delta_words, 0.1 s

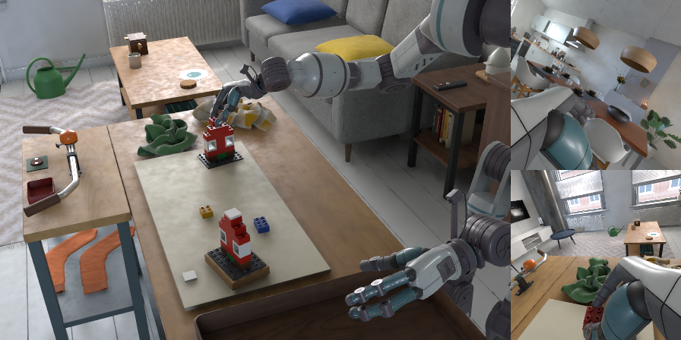R -159 860 1751, -60 76 -26, -38 3 93, 14, tips 22 33 153, 24 80 155, 9 55 79. L 161 743 824, -90 39 19, 29 22 93, 119, tips 21 14 152, 30 -130 154, 6 -130 154. Base. Camera 1030, -2 52 86, 100 4 0

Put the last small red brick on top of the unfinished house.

R right 5 down 5 away 17 tipaway 0 close 14t501512498i502488497m500500500 L right 0 tipaway 0t500500500 B500500500
